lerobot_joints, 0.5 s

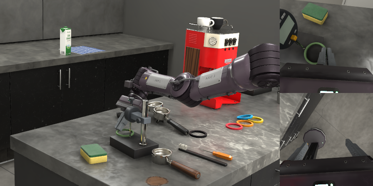R joints -12 146 23 102 -76 53 128, 443 -319 362, 0 0 -100, 0 -100 0, 110. L joints 54 36 -12 30 -38 -105 146, 502 617 55, -49 47 -73, 70 72 -1, 4. Torso joints 829. Camera -1127 621 637, 96 -4 -26, -3 -100 5
{"right_j1.pos": -11.8, "right_j2.pos": 146.0, "right_j3.pos": 22.9, "right_j4.pos": 102.3, "right_j5.pos": -75.5, "right_j6.pos": 52.9, "right_j7.pos": 127.6, "right_grip.pos": 100, "left_j1.pos": 53.5, "left_j2.pos": 36.3, "left_j3.pos": -12.2, "left_j4.pos": 30.4, "left_j5.pos": -37.6, "left_j6.pos": -105.0, "left_j7.pos": 145.8, "left_grip.pos": 3, "t1.pos": 829.0}

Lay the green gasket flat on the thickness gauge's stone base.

{"right_j1.pos": -11.8, "right_j2.pos": 145.9, "right_j3.pos": 22.9, "right_j4.pos": 102.3, "right_j5.pos": -75.5, "right_j6.pos": 52.9, "right_j7.pos": 127.6, "right_grip.pos": 100, "left_j1.pos": 53.7, "left_j2.pos": 36.3, "left_j3.pos": -12.5, "left_j4.pos": 30.0, "left_j5.pos": -37.2, "left_j6.pos": -104.6, "left_j7.pos": 145.6, "left_grip.pos": 20, "t1.pos": 829.1}
